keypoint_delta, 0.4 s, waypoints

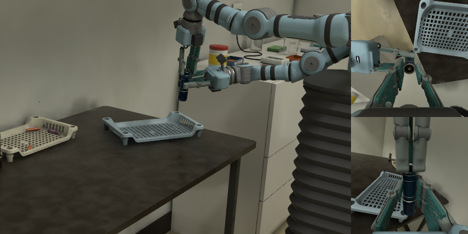R 60 437 1897, -89 9 -45, -46 -26 85, 26. L 59 384 1880, -4 96 27, -82 12 -55, 26. Camera 1314, 2 28 96, 100 -6 0

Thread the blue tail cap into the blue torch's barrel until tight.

R500499500494497511506504488 L500500500500497512502504486
